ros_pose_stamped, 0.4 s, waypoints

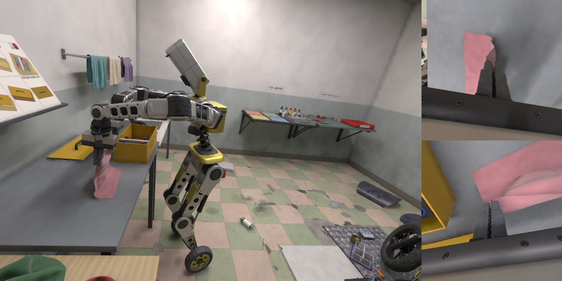R 485 41 989, 13 8 -99, 31 94 11, 2. L 550 239 989, 14 -1 -99, 95 -28 14, 2. Base. Camera 492 1041 1400, -45 -82 -35, -89 44 13
right_pose: {position: {x: 0.4851, y: 0.0409, z: 0.9885}, orientation: {x: 0.162, y: 0.984, z: 0.048, w: 0.059}}
right_gripper: {position: 0.0020}
left_pose: {position: {x: 0.5496, y: 0.2389, z: 0.9888}, orientation: {x: 0.799, y: 0.597, z: 0.055, w: 0.046}}
left_gripper: {position: 0.0022}
base: {forward: 0.0000, left: 0.0000, turn_left: 0.000}

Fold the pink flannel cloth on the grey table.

right_pose: {position: {x: 0.5059, y: 0.0343, z: 0.9626}, orientation: {x: 0.160, y: 0.984, z: 0.050, w: 0.064}}
right_gripper: {position: 0.0049}
left_pose: {position: {x: 0.5706, y: 0.2323, z: 0.9633}, orientation: {x: 0.798, y: 0.596, z: 0.070, w: 0.059}}
left_gripper: {position: 0.0056}
base: {forward: 0.0001, left: 0.0000, turn_left: 0.000}
